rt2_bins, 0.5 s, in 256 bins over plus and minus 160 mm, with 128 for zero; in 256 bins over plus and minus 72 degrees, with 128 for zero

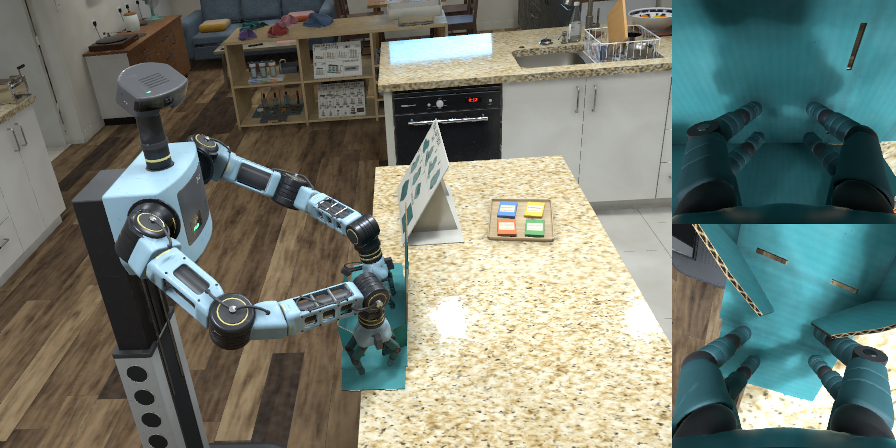R 538 -204 945, -4 17 -98, 94 35 2, 62, tips 19 -41 132, 19 38 131, -19 36 132, -19 -36 132. L 564 56 937, 20 0 -98, 2 100 0, 44, tips 19 30 131, 19 -30 131, -19 -30 131, -19 30 131. Base. Camera 649 -1441 1969, -12 88 -46, 99 8 -10

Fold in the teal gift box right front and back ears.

0 130 172 125 133 130 92 23 128 126 128 128 135 126 128 129 128 128 127 128 128 128 128 128 128 128 143 128 128 128 128 128 128 128 128 128 128 128 128 128 128 128
